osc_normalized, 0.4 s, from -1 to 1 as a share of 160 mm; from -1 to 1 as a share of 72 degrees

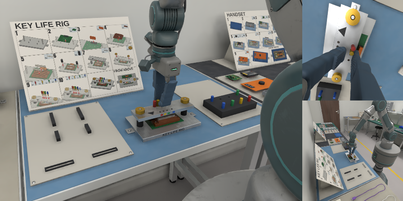R 539 87 66, 5 2 -100, 93 36 5, 17. Base. Camera -105 198 396, 88 -11 -45, -12 -99 2

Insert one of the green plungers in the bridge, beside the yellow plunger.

[0.031, -0.196, 0.173, -0.004, 0.005, 0.000, 0.61, 0.000, 0.000, 0.000]
